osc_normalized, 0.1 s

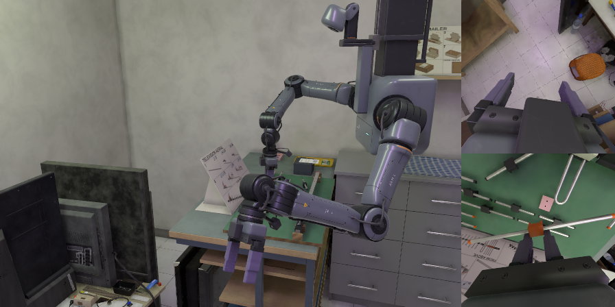R 434 -250 156, 2 -6 -100, -25 97 -7, 25. L 524 622 242, 21 42 -88, 53 -81 -26, 94. Base. Camera 473 1399 769, 8 -96 -28, -100 -8 -2

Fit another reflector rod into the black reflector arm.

[-0.104, 0.153, 0.035, -0.019, -0.008, 0.205, 1.00, 0.000, 0.000, 0.000, 0.000, 0.000, 0.000, -1.00, 0.000, 0.000, 0.000]
